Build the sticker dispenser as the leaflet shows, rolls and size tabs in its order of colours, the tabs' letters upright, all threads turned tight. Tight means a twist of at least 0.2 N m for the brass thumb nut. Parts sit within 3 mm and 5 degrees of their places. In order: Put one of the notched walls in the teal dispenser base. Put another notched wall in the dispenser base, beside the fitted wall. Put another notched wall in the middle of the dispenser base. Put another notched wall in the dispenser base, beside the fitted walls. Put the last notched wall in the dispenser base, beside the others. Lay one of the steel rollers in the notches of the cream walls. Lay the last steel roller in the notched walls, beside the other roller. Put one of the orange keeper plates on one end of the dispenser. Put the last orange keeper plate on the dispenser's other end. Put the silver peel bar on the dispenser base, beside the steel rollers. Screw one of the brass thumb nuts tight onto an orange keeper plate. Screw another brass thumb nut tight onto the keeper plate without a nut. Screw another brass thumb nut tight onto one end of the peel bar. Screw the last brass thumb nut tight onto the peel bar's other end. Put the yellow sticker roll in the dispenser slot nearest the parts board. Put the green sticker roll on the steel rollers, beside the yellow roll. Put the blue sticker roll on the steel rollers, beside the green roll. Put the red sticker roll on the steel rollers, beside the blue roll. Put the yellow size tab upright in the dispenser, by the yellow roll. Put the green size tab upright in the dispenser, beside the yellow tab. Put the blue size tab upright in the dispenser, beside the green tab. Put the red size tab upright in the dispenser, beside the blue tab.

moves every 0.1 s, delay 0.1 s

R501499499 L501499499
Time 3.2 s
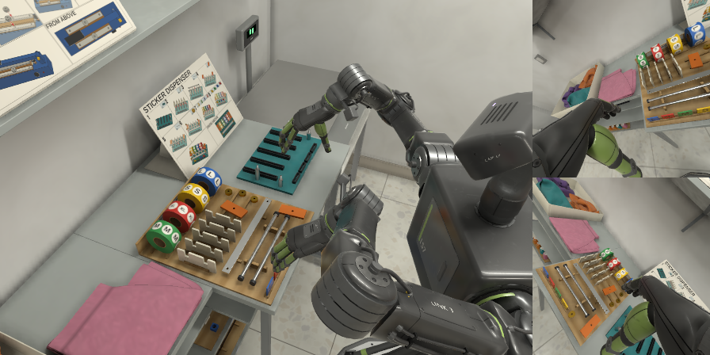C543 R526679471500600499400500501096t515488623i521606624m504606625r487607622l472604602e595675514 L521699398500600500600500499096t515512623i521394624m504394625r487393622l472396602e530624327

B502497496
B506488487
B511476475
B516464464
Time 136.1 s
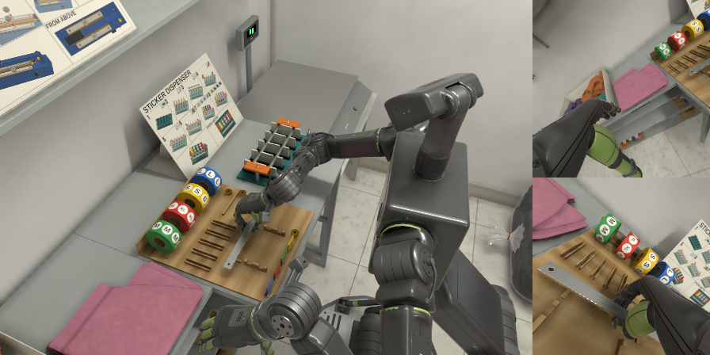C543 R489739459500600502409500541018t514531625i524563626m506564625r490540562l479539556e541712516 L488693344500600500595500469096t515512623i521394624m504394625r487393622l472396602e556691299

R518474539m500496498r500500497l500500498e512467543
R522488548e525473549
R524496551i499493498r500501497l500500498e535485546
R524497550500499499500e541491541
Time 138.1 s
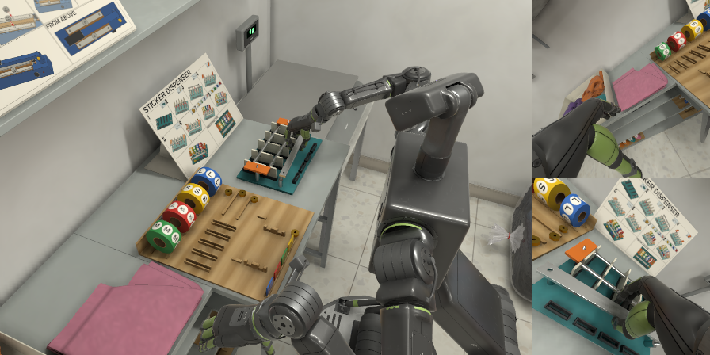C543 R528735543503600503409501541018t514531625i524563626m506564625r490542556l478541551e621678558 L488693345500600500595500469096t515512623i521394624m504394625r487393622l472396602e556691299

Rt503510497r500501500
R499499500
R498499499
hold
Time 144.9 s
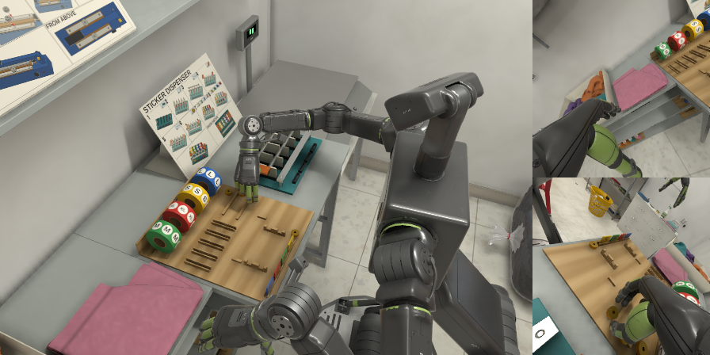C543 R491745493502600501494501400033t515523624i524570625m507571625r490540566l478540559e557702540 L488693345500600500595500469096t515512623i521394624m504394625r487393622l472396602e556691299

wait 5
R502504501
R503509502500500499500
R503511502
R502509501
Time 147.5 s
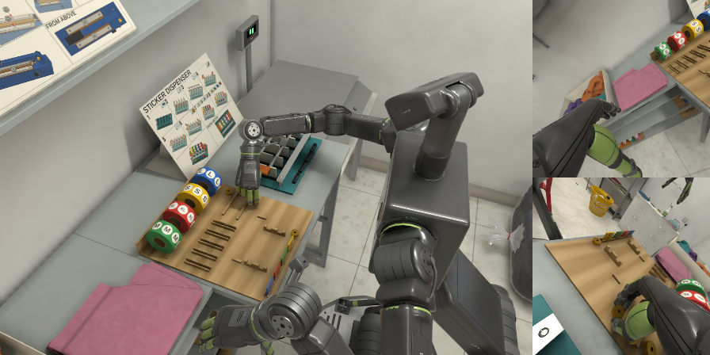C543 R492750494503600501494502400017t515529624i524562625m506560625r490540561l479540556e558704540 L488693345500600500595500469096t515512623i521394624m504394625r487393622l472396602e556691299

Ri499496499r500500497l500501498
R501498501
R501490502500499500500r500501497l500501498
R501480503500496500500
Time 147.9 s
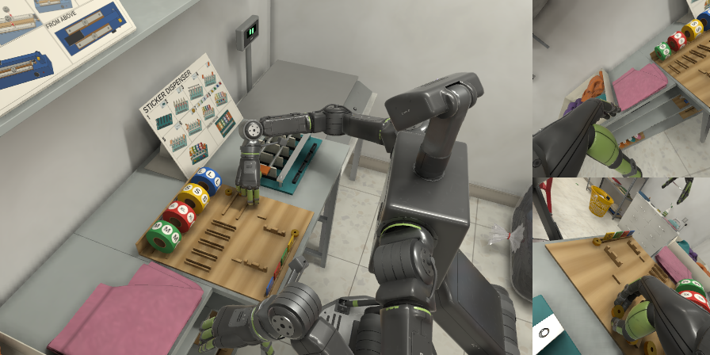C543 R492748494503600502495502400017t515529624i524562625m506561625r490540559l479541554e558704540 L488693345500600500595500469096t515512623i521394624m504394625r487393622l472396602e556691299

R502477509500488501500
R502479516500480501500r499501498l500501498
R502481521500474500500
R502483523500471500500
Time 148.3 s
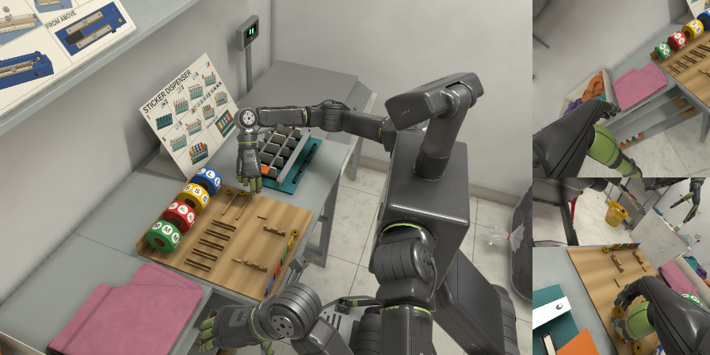C543 R492739500503600502523501403017t515529624i524562625m506561625r490541556l478542551e553698538 L488693345500600500595500469096t515512623i521394624m504394625r487393622l472396602e556691299

R503484523500470500500r500502499e481479490
R503484523500469500500e481473490
R503484523500471500500e483470491
R503486521500473500500e486466492
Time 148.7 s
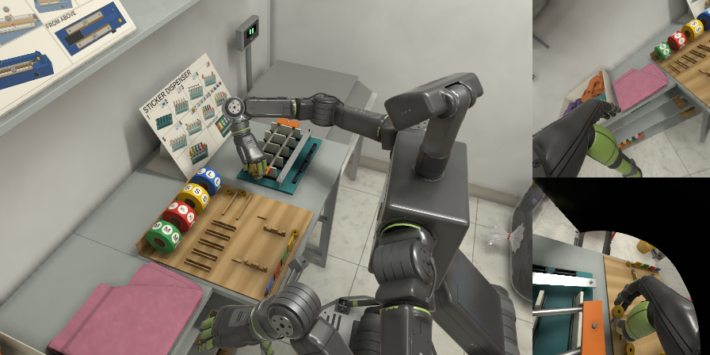C543 R493732510502600501563499423017t515529624i524562625m506561625r490543556l478542551e545687534 L488693345500600500595500469096t515512623i521394624m504394625r487393622l472396602e556691299

R502488520501474500500e488460491
R502490519501475500500e489460488 Le500501500
R502498515500482500500e492474490
R502508509500490500500
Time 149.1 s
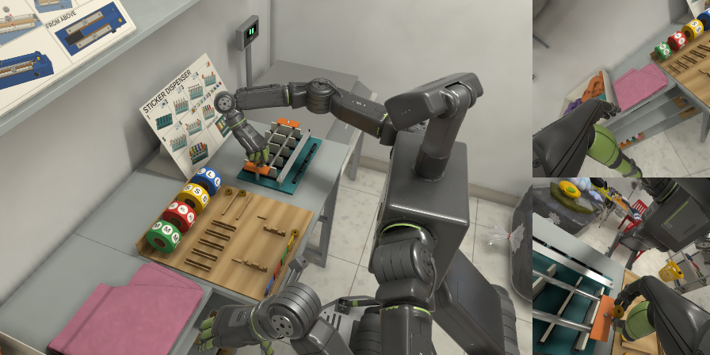C543 R493728518503600501586498449017t515529624i524562625m506561625r490543556l478542551e541673530 L488693344500600500595500469096t515512623i521394624m504394625r487393622l472396602e556692299

R502509504
hold
hold
hold
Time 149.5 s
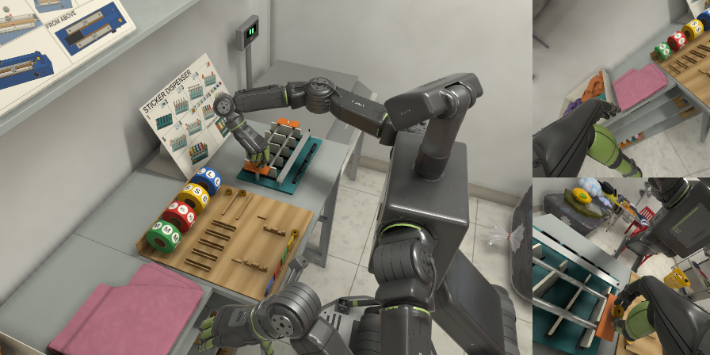C543 R494731519503600502588498452017t515529624i524562625m506561625r490543556l478542551e541673530 L488693345500600500595500469096t515512623i521394624m504394625r487393622l472396602e556692299

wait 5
R501501502501499500500
R501502503
R502503502
R502503501501500500500
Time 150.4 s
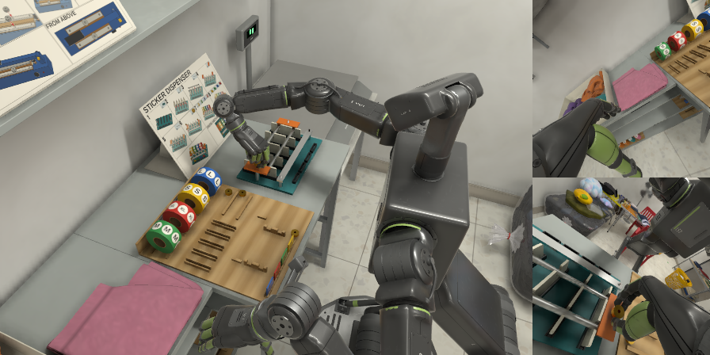C543 R494731519503600502588499452017t515529624i524562625m506561625r490543556l478542551e541674530 L488693345500600500595500469096t515512623i521394624m504394625r487393622l472396602e556692299

R501503501
R501503501500500500500
R501502501
R501501501
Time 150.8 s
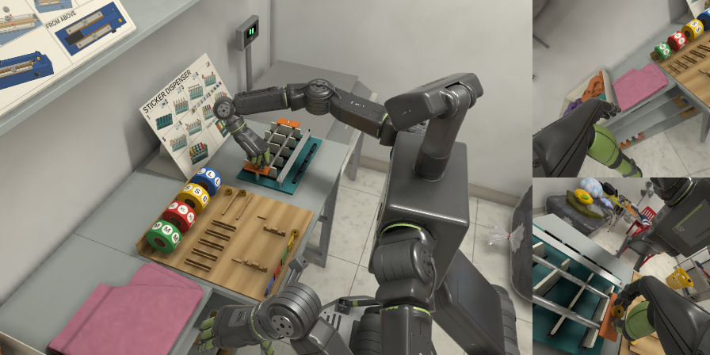C543 R494733519503600503588499453017t514529624i524563625m506561625r490543556l478542551e540675530 L488693345500600500595500469096t515512623i521394624m504394625r487393622l472396602e556692299

hold
hold
R501500501500511500500t500509498i499495499
R500499501500524500500t500510497i499494498m500496498
R500499501500536501500m500495498
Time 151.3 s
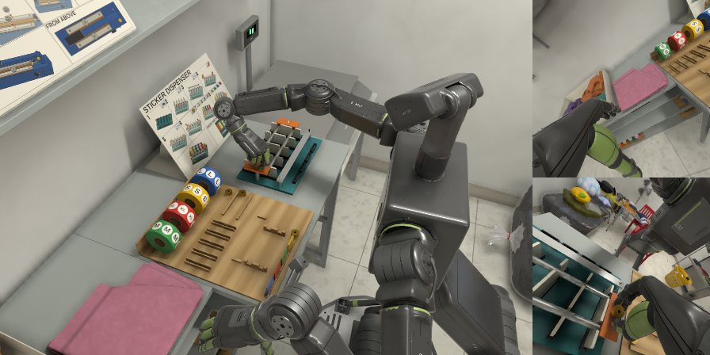C543 R494733520504600503578499438017t513530624i524563625m506561625r490543556l478542551e542675532 L488693345500600500595500469096t515512623i521394624m504394625r487393622l472396602e556692299

R500498501500546501500t502510498e528499529 Le500501500
R500497501500552501500
R500496502500552501500e543497534
R501496502500552501500e545495531
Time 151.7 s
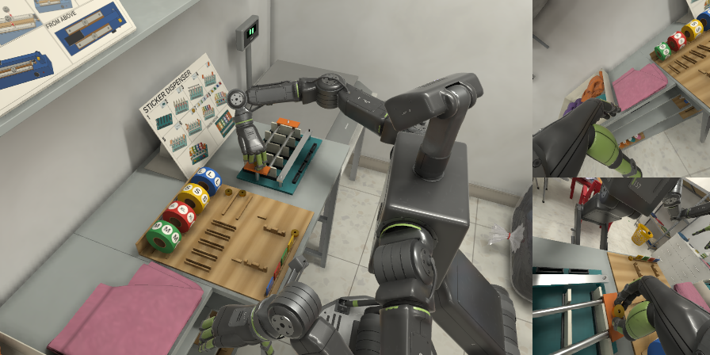C543 R494734520504600503516502401017t513530624i524563625m506561625r490543556l478542551e557675545 L488693345500600500595500469096t515512623i521394624m504394625r487393622l472396602e556691299

R501496502500552502500e548492528
R501496501500552502500e544490522
R501495501499551502500e539486516
R501495501499544502500e530484510
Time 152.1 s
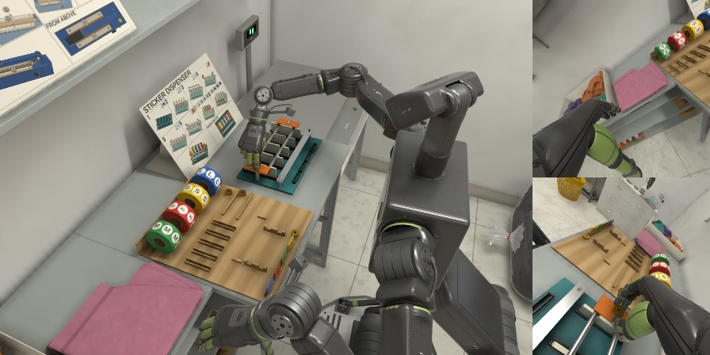C543 R494734520504600503449505414017t513531624i524563625m506561625r490543556l478542551e575671555 L488693345500600500595500469096t515512623i521394624m504394625r487393622l472396602e556692299

R501496500500538502500t503509498i499492498e520483505
R501497500500535501500e513484502
R502497499500533501500
R502497499500532501500e504494500
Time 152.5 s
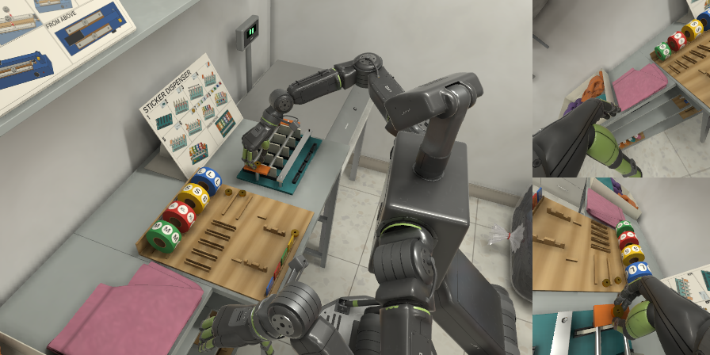C543 R494734520504600501410504457016t513530624i524563625m506561625r490543556l478542551e582664556 L488693345500600500595500469096t515512623i521394624m504394625r487393622l472396602e556692299

R502497499500532500500
R502498499500534500500
R502498498501536500500t505509497
R502499498501539500500
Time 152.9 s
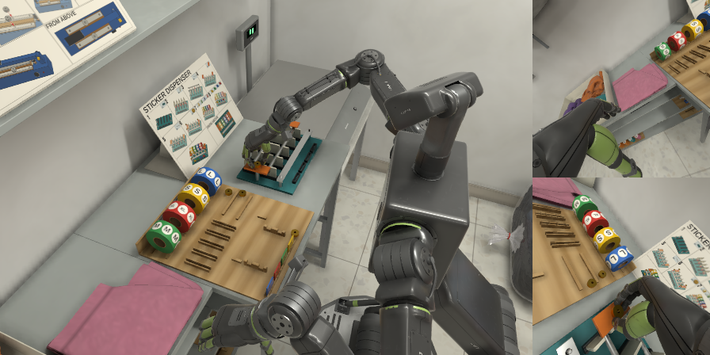C543 R494733520503600501401503514016t513531624i524563625m506561625r490543556l478542551e580663555 L488693345500600500595500469096t515512623i521394624m504394625r487393622l472396602e556692299

R502499498501544500500
R502499498501549500500e461495482
R502500498501552500500
R501500499501552499500e455496473
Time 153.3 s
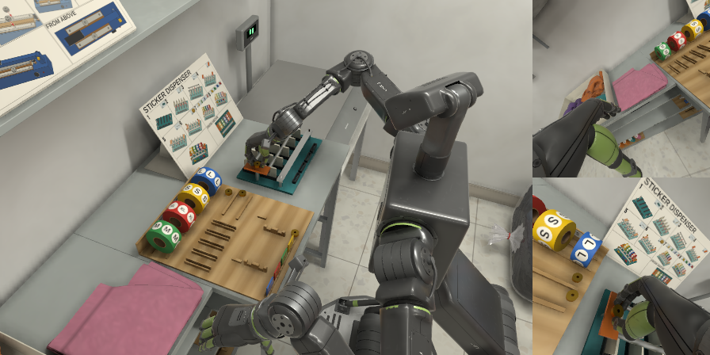C543 R494733520501600501428501569016t514531624i524563626m506561625r490543556l478542551e565662549 L488693345500600500595500469096t515512623i521394624m504394625r487393622l472396602e556692299

R501501499501552499500
R501501499502549499500
R501501499501540499500
R501501499501529499500t502507498i499495498m500497499e482503484
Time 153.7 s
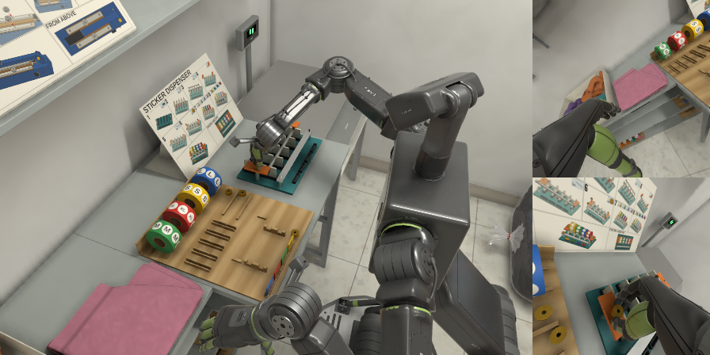C543 R494733520501600502501498600016t515530624i524562625m506560625r490543556l478542551e551664539 L488693345500600500595500469096t515512623i521394624m504394625r487393622l472396602e556692299

R501501499500515499500t501502500i500499500m500499500
R500501499500505499500t500499500i500501500m500501500
Rt500496500i500503500m500503500
Rt500494500i500505500m500507500
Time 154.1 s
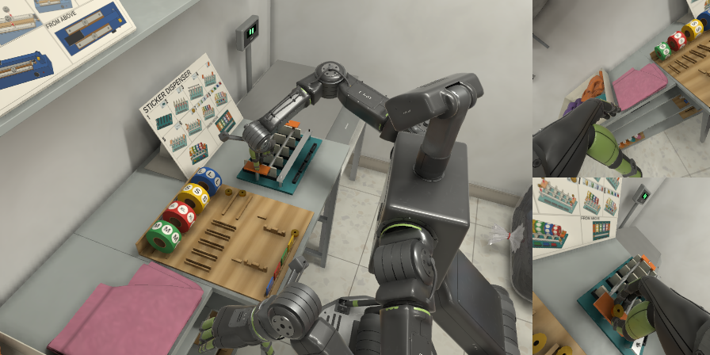C543 R494733520502600502515497599020t514529624i524565626m506562625r490543556l478542551e548664536 L488693345500600500595500469096t515512623i521394624m504394625r487393622l472396602e556692299

Ri499506500m500508500r500499502l500500503
Rt501498500i499504500m500507500r500498506l501498505
Ri500501500m500502500r500498504l500499503
Rr500498506l501498505
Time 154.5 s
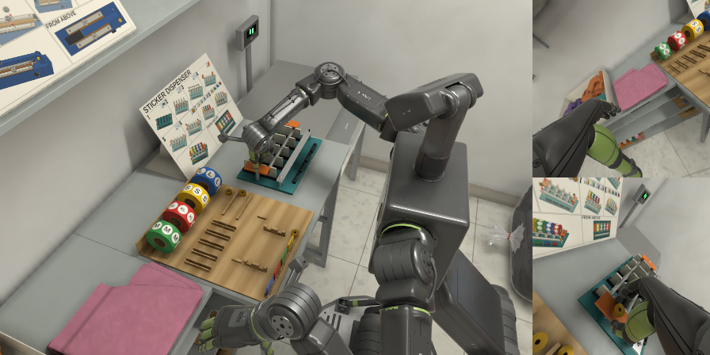C543 R494734519502600502515497599031t515525624i524570625m506570625r490541560l478541554e548664536 L488693345500600500595500469096t515512623i521394624m504394625r487393622l472396602e556692299

R501499501500497500500i500499500r500499505
R501498501500488500500
R500497501499476500500r500500502l500500502
R501496501499463500500r500500501
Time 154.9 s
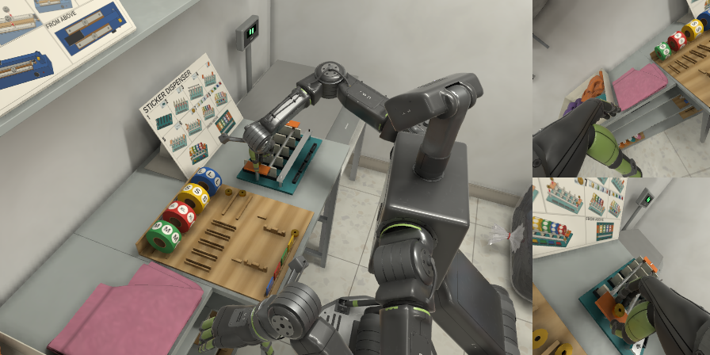C543 R493733519502600502502498600030t515525624i524569625m506569625r490540565l479539558e551663539 L488693345500600500595500469096t515512623i521394624m504394625r487393622l472396602e556692299

R502496501500453500500r500500501e532492524
R502495501500449501500e539493526
R502495501499448500500e543498526
R502496501499448500500e545503524
